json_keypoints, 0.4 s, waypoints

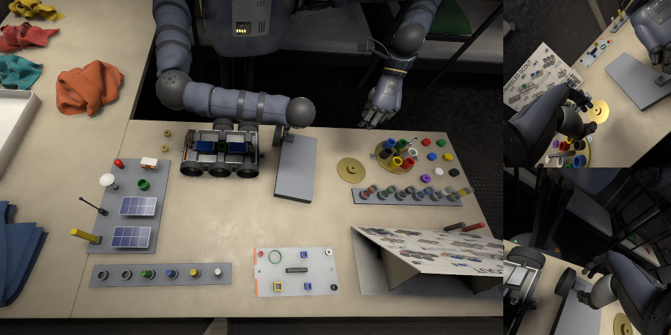R 427 69 116, -1 0 -100, -89 47 1, 33, tips 15 23 124, 24 71 126, 6 71 125, -10 40 66, -21 39 60. L 480 292 183, 0 0 -100, -91 42 0, 27, tips 15 -26 125, 24 -68 126, 7 -67 125, -10 -41 66, -22 -40 60. Base. Camera 864 -182 744, -44 15 -89, 20 98 6
{"right": {"points": [427.3, 68.5, 236.3, 450.1, 56.6, 116.1, 403.3, 81.1, 116.5], "thumb": [14.6, 23.1, 124.2], "index": [23.9, 71.1, 125.7], "middle": [6.3, 70.7, 125.0], "ring": [-9.6, 40.5, 65.8], "little": [-21.1, 39.3, 59.6]}, "left": {"points": [480.5, 292.2, 303.0, 458.9, 301.7, 183.0, 501.3, 282.1, 183.0], "thumb": [14.8, -25.8, 124.8], "index": [24.3, -67.8, 125.8], "middle": [6.7, -67.2, 125.3], "ring": [-9.6, -40.6, 65.5], "little": [-21.5, -39.5, 59.6]}, "base": [0.0, 0.0, 0.000]}

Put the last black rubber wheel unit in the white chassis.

{"right": {"points": [425.3, 89.9, 223.6, 450.0, 79.9, 103.6, 401.2, 100.4, 103.5], "thumb": [14.8, 23.0, 124.2], "middle": [6.3, 70.7, 124.9], "ring": [-9.7, 40.6, 65.2], "little": [-21.8, 39.2, 59.1]}, "left": {"points": [480.3, 291.5, 303.3, 458.6, 301.0, 183.3, 501.2, 281.3, 183.2], "thumb": [14.7, -25.8, 124.8], "middle": [6.7, -66.5, 125.2], "ring": [-9.6, -40.8, 64.6], "little": [-21.2, -39.5, 59.3]}}
